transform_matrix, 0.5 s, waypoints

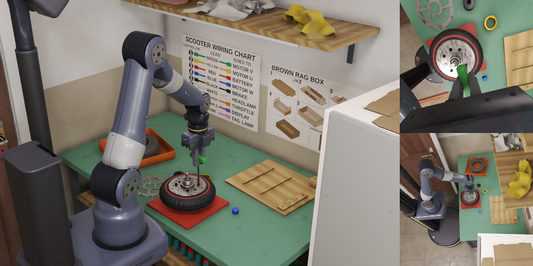R 448 76 181, 0 0 -100, 100 -3 0, 15. Base. Camera -595 -1011 1060, 62 64 -45, 72 -70 -1
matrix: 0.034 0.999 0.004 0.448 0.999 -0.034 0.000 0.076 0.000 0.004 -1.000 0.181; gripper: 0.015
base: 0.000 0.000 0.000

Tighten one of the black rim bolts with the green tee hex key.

matrix: 0.937 0.349 0.004 0.446 0.349 -0.937 0.000 0.078 0.003 0.002 -1.000 0.180; gripper: 0.000
